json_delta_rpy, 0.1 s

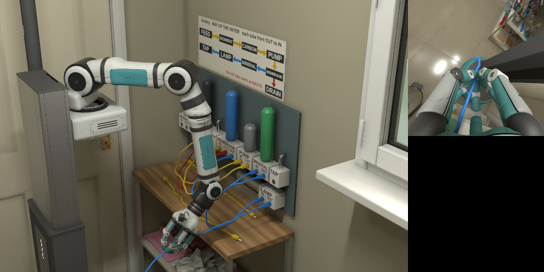R 184 -341 856, -70 0 -72, 22 95 -21, 10, tips 0 -13 147, 12 -4 147, 7 11 147, -7 11 147, -13 -4 147. Base. Camera -578 -1834 1956, 48 79 -38, 85 -52 -1

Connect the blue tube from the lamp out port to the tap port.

{"arm": {"position": {"x": -18.2, "y": -0.1, "z": 1.6}, "rotation": {"roll": 0.0, "pitch": -1.0, "yaw": 0.0}, "grip": 0.05, "little": {"little_x": 0.4, "little_y": 0.0, "little_z": -1.0}}}
